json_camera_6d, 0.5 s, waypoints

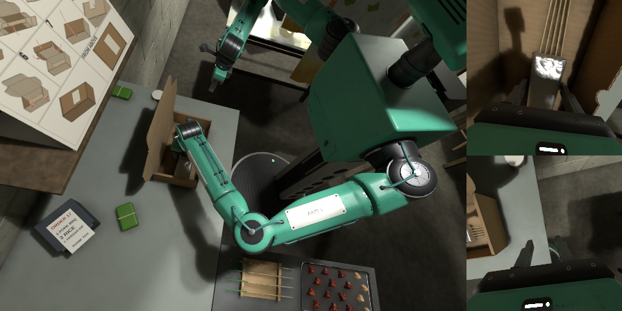R -89 -311 963, -40 37 84, 13 -89 45, 46. L -194 12 907, -23 41 88, 96 22 15, 71. Base. Camera 876, 23 -41 -88
{"right": {"position": [-0.089, -0.311, 0.963], "rotation": [-0.908, -0.287, -0.306, 0.130, -0.885, 0.446], "gripper": 0.046}, "left": {"position": [-0.194, 0.012, 0.907], "rotation": [0.133, -0.884, 0.449, 0.963, 0.222, 0.151], "gripper": 0.071}, "base": [0.000, 0.000, 0.000]}

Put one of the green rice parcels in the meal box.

{"right": {"position": [-0.089, -0.311, 0.963], "rotation": [-0.908, -0.287, -0.306, 0.130, -0.886, 0.446], "gripper": 0.046}, "left": {"position": [-0.175, -0.022, 0.829], "rotation": [0.130, -0.887, 0.444, 0.964, 0.217, 0.151], "gripper": 0.071}, "base": [0.000, 0.000, 0.000]}
